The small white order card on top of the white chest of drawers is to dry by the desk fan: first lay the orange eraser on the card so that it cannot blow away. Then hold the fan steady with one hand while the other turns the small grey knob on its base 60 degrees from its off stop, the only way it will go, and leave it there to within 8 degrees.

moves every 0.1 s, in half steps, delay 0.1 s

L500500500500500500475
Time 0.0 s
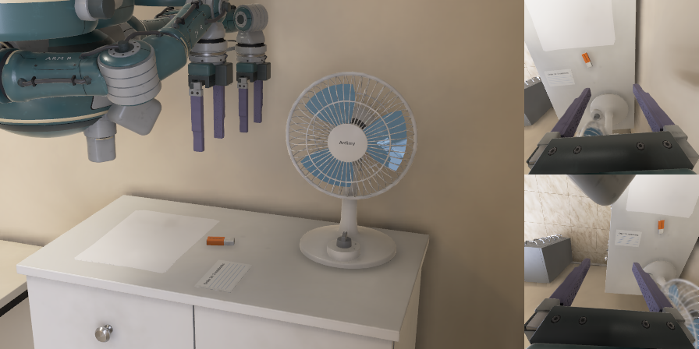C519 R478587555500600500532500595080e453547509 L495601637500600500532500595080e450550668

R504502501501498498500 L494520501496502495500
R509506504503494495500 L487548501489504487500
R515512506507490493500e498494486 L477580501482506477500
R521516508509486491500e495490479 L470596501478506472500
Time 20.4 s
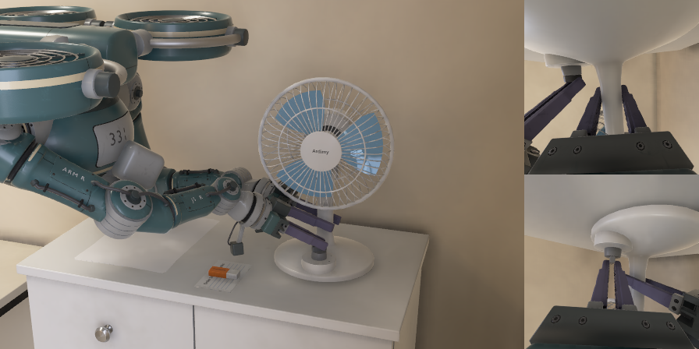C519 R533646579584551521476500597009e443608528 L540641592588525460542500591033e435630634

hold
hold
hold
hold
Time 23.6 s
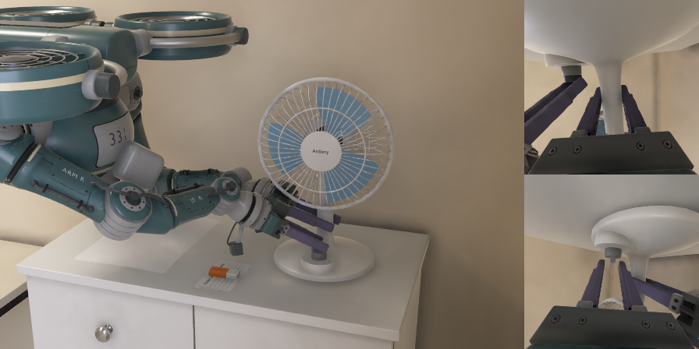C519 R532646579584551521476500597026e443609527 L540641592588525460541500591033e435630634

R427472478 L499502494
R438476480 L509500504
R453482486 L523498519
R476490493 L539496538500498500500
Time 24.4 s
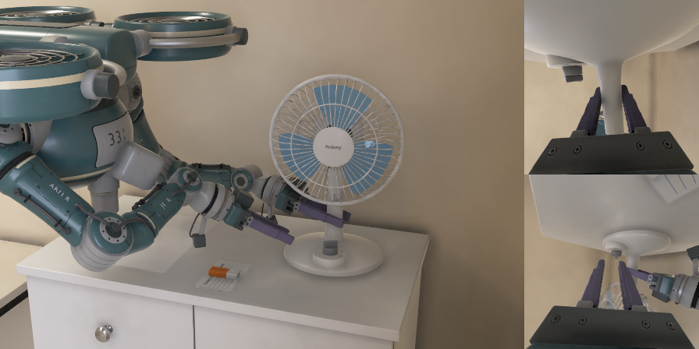C519 R515640574583551521476500597026e437616514 L547641598588525459542501591033e442626640

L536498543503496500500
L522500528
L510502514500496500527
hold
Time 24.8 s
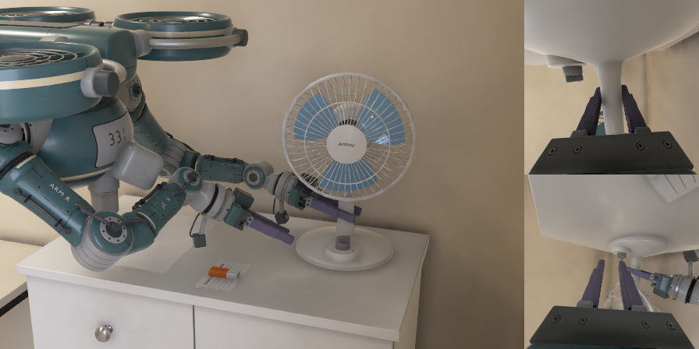C519 R515640574584551521476500597026e437616514 L553641604589525461540500592033e447621645

hold
hold
hold
L500502500
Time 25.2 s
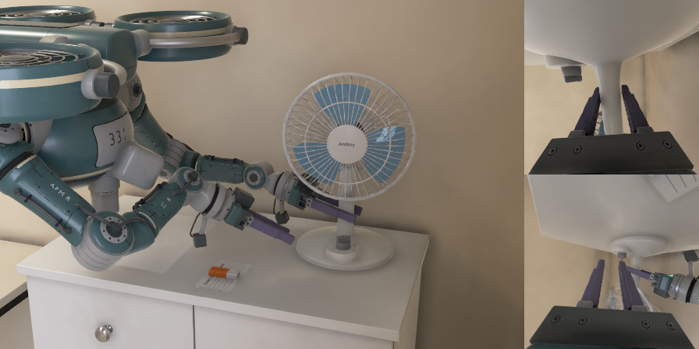C519 R515640574584551521476500597026e437616514 L553641605589525462539500592041e447622644

hold
hold
hold
hold
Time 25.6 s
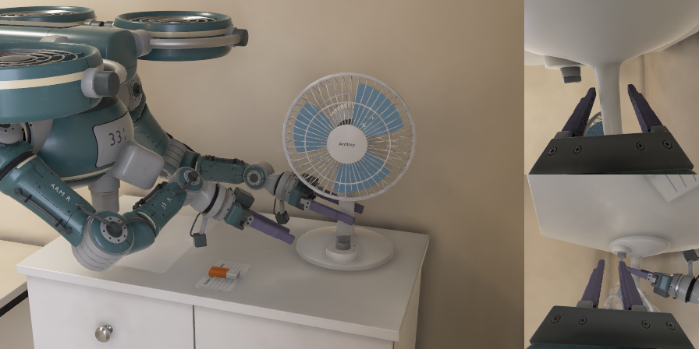C519 R515640574584551521476500597026e437616514 L553641605589525462539500592060e447622644

hold
hold
R500498503
R502498504
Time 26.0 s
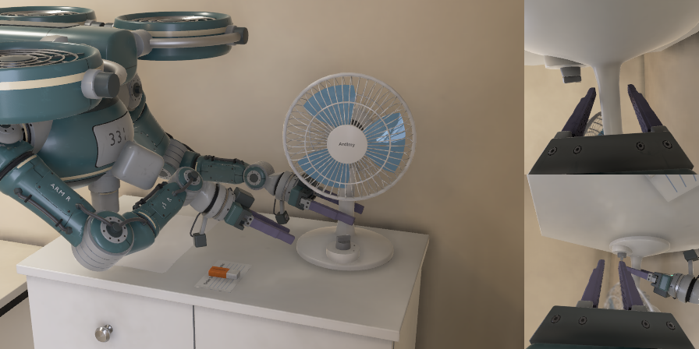C519 R515640574584551521476500597026e437616514 L553641605589525462539500592060e447622644

hold
hold
hold
hold
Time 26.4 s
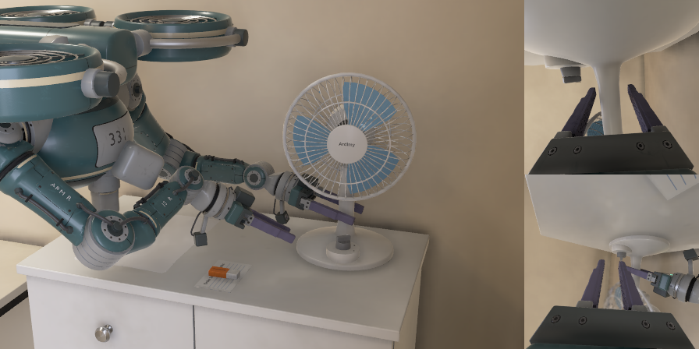C519 R516640575584551521476500597026e438616515 L553641605589525462539500592060e447622644

L475498511
L447496526
L421496539
L414494542
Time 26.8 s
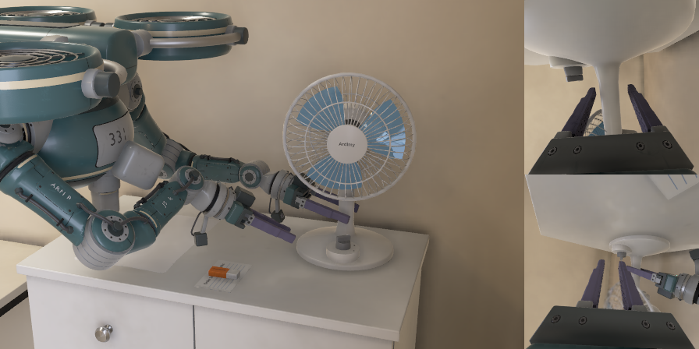C519 R516640575584551521476500597026e438616515 L549641607589525462539500592060e442622646

L415492540
L422492538
L439494530
L455496522
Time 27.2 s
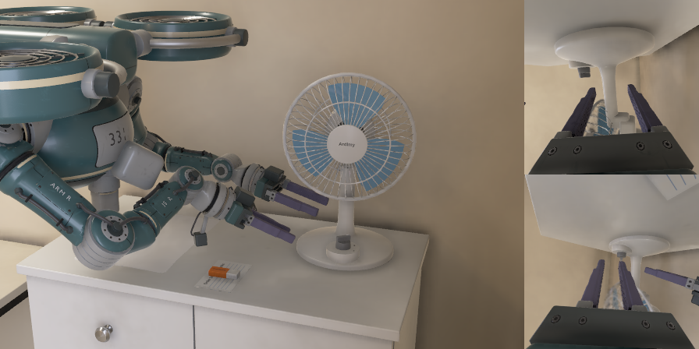C519 R516640575583551521476500597026e438616515 L533640615589525462539500592060e427618654

L475498511
hold
hold
hold
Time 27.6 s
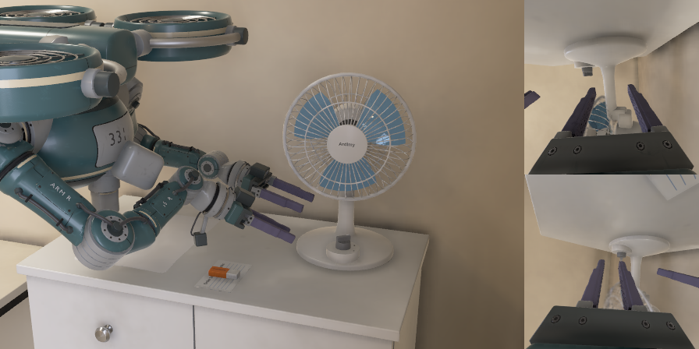C519 R516640575584551521476500597026e438616515 L527639618589525462539500592060e421615657

hold
hold
hold
hold
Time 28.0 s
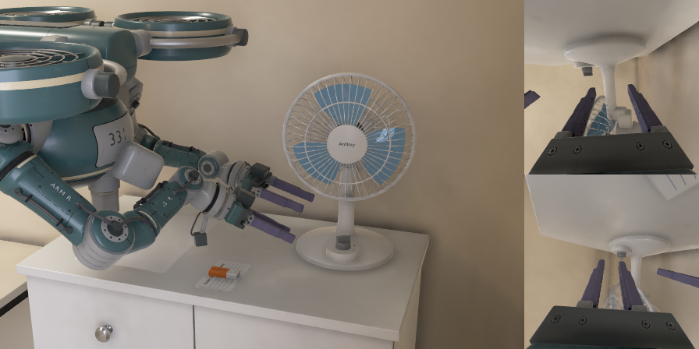C519 R516640575584551521476500597026e438616515 L527639618589525462539500592060e421615657

hold
hold
hold
hold
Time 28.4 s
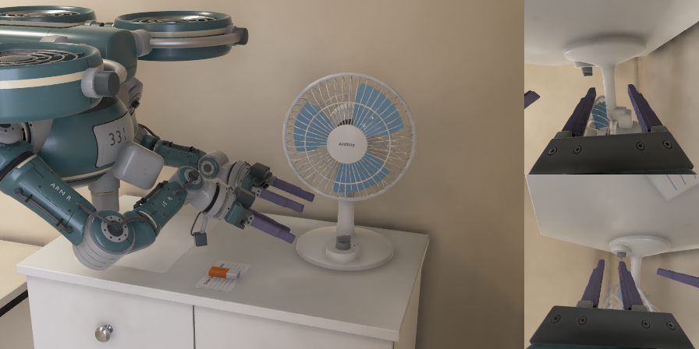C519 R516640575584551521476500597026e438616515 L527639618589525462539500592060e421615657

hold
hold
hold
hold
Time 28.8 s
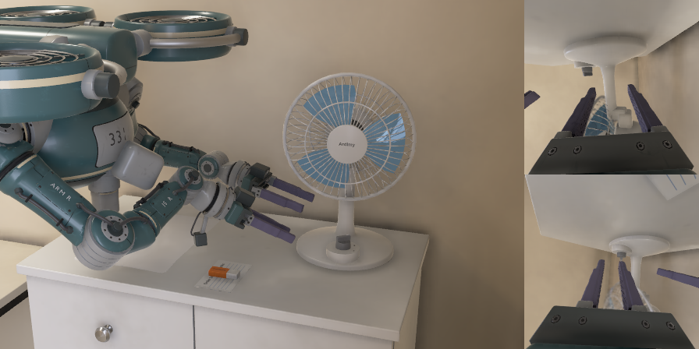C519 R516640575584551521476500597026e438616515 L527639618589525462539500592060e421615657

hold
hold
hold
hold
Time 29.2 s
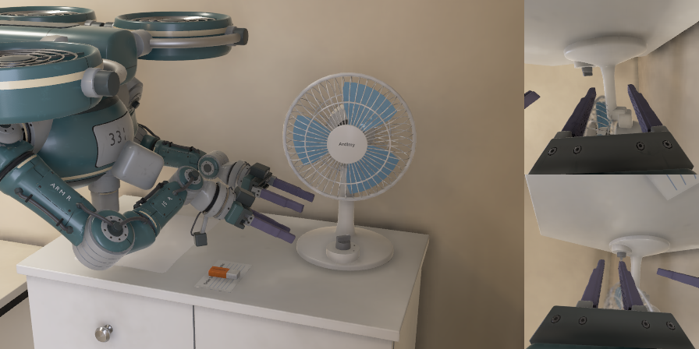C519 R516640575584551521476500597026e438616515 L527639618589525462539500592060e421615657

hold
hold
hold
hold
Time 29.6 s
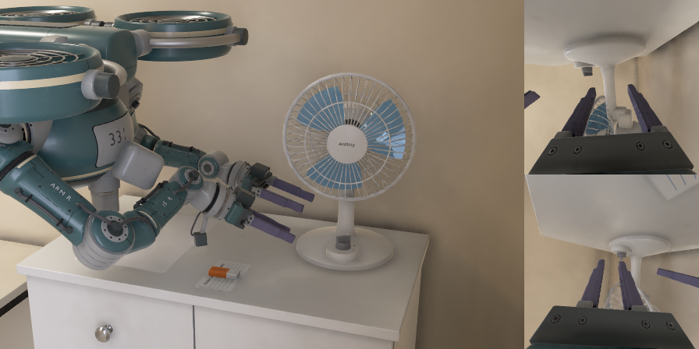C519 R516640575584551521476500597026e438616515 L527639618589525462539500592060e421615657

hold
hold
hold
hold
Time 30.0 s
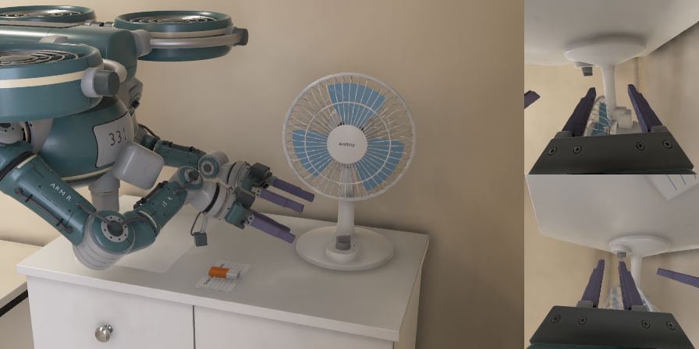C519 R516640575584551521476500597026e438616515 L527639618589525462539500592060e421615657

hold
hold
hold
hold
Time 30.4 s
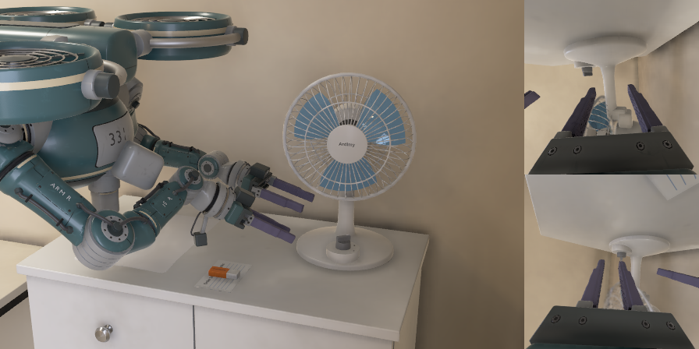C519 R516640575584551521476500597026e438616515 L527639618589525462539500592060e421615657

hold
hold
hold
hold
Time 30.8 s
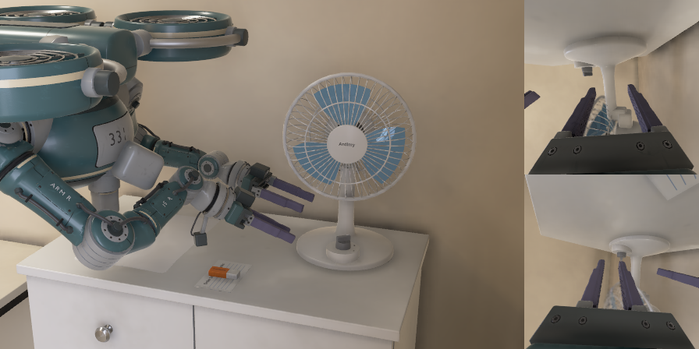C519 R516640575584551521476500597026e438616515 L527639618589525462539500592060e421615657

hold
hold
hold
hold
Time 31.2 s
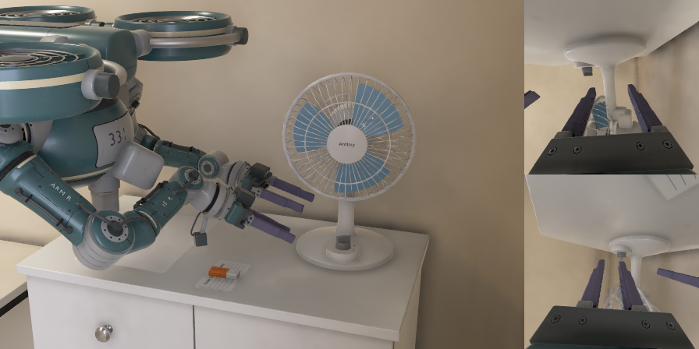C519 R516640575584551521476500597026e438616515 L527639618589525462539500592060e421615657

hold
hold
hold
hold
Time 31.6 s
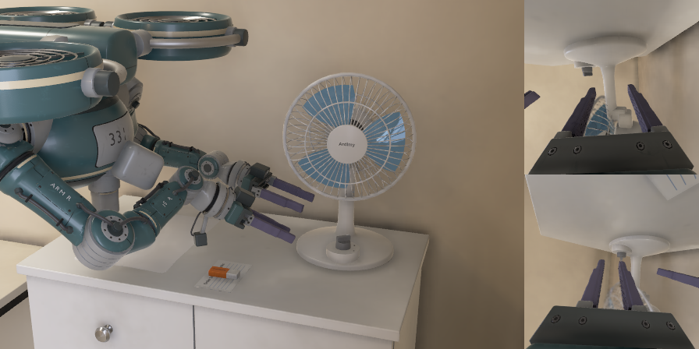C519 R516640575584551521476500597026e438616515 L527639618589525462539500592060e421615657

hold
hold
hold
hold
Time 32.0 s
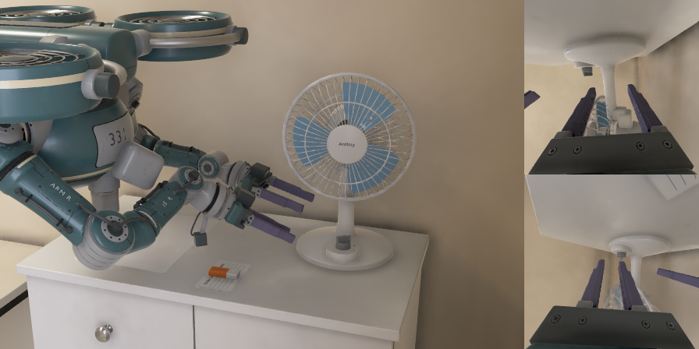C519 R516640575584551521476500597026e438616515 L527639618589525462539500592060e421615657

hold
hold
hold
hold
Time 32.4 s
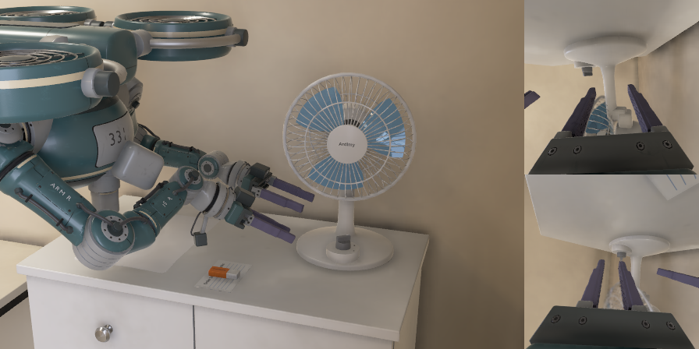C519 R516640575584551521476500597026e438616515 L527639618589525462539500592060e421615657

hold
hold
hold
hold
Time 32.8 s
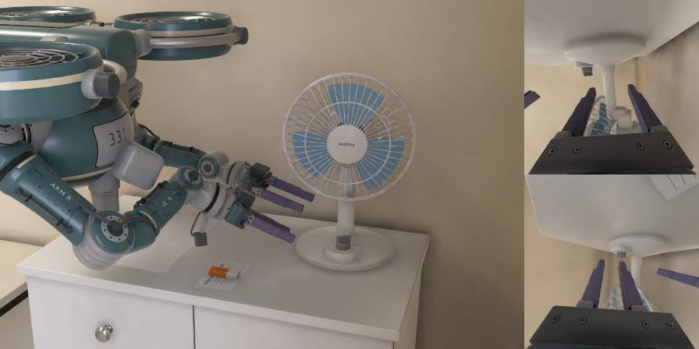C519 R516640575584551521476500597026e438616515 L527639618589525462539500592060e421615657

hold
hold
hold
hold
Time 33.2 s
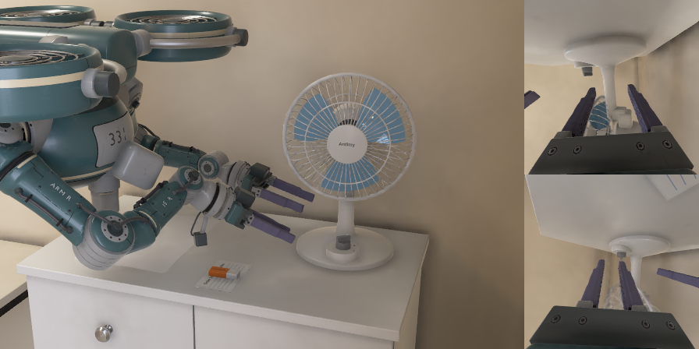C519 R516640575584551521476500597026e438616515 L527639618589525462539500592060e421615657

hold
hold
hold
hold
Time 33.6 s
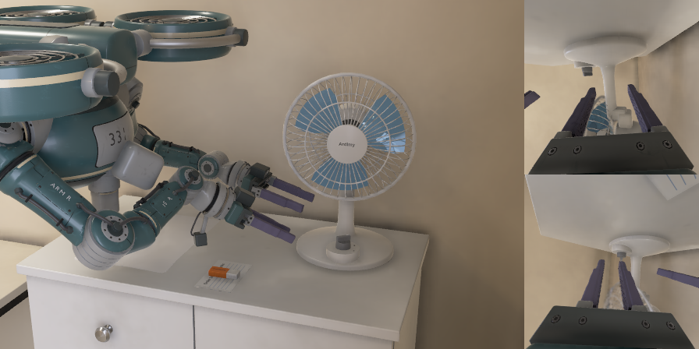C519 R516640575584551521476500597026e438616515 L527639618589525462539500592060e421615657

done
